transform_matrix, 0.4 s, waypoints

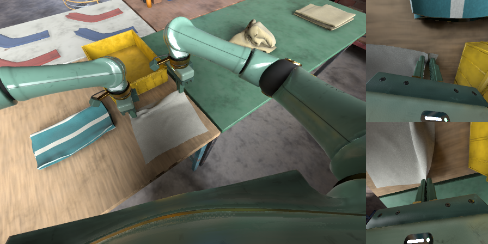R 548 -82 863, -2 0 -100, 94 34 -1, 3. L 505 122 814, 1 0 -100, 99 15 1, 15. Base. Camera 158 -13 1288, 48 -10 -87, -20 -98 0
right matrix: -0.339 0.941 -0.017 0.548 0.941 0.339 0.003 -0.082 0.008 -0.015 -1.000 0.863; gripper: 0.003
left matrix: -0.150 0.989 0.008 0.505 0.989 0.150 0.002 0.122 0.001 0.008 -1.000 0.814; gripper: 0.015
base: 0.000 0.000 0.000

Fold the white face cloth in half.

right matrix: -0.339 0.941 -0.017 0.548 0.941 0.339 0.003 -0.082 0.008 -0.015 -1.000 0.862; gripper: 0.005
left matrix: -0.150 0.989 0.008 0.505 0.989 0.150 0.002 0.122 0.001 0.008 -1.000 0.810; gripper: 0.010
